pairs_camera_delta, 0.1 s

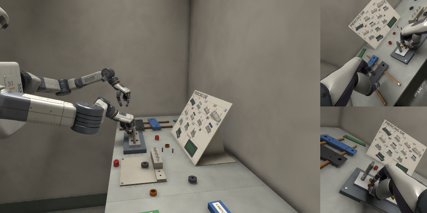R -163 138 1099, 18 89 41, 97 -24 9, 1, tips 15 35 124, 16 58 125, 7 44 68, -10 41 60, -22 40 54. L -232 -12 1278, 0 98 22, -98 -4 18, 11, tips 15 -28 124, 15 -66 125, 6 -43 74, -10 -40 66, -21 -39 59. Base. Camera 1209, 0 -98 -22

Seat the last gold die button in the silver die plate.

R: position x=+1 y=-1 z=+4 rotation rx=-8.8 ry=-1.3 rz=+5.9 grip=-1 thumb thumb_x=+1 thumb_y=+3 thumb_z=-1 index index_x=+0 index_y=-3 index_z=-1 middle middle_x=+0 middle_y=+0 middle_z=+0 ring ring_x=+0 ring_y=+0 ring_z=+0 little little_x=+0 little_y=+0 little_z=+0 | L: position x=+0 y=+0 z=+0 grip=-1 thumb thumb_x=+0 thumb_y=+0 thumb_z=+0 index index_x=+0 index_y=+1 index_z=+0 middle middle_x=+0 middle_y=+0 middle_z=+0 ring ring_x=+0 ring_y=+0 ring_z=+0 little little_x=+0 little_y=+0 little_z=-1 | base forward=+0 left=+0 turn_left=+0.0
